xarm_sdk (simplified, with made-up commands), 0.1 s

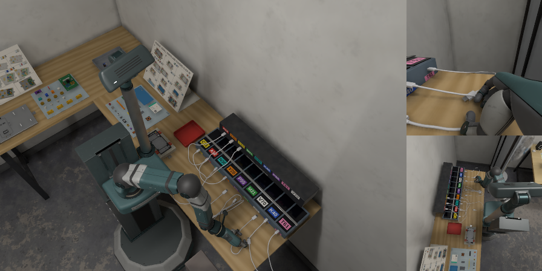R 538 319 1, 16 65 -74, 98 -17 5, 12, tips 18 28 106, 17 66 108, 6 44 75. Base. Camera 860 -144 1703, -46 34 -82, 63 78 -3
arm.set_servo_cartesian([538.0, 318.7, 0.9, 175.9, -41.7, 82.8])
arm.set_gripper_position(102)
arm.move_thumb(17.8, 28.2, 106.5)
arm.move_index(17.4, 65.6, 107.7)
arm.move_middle(5.5, 43.8, 74.7)
base.move(0.0, 0.0, 0.0)

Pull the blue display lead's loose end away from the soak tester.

arm.set_servo_cartesian([542.1, 295.1, 1.4, 176.0, -42.0, 80.2])
arm.move_thumb(17.9, 28.1, 106.5)
arm.move_index(17.5, 65.8, 107.8)
arm.move_middle(6.0, 43.8, 74.7)
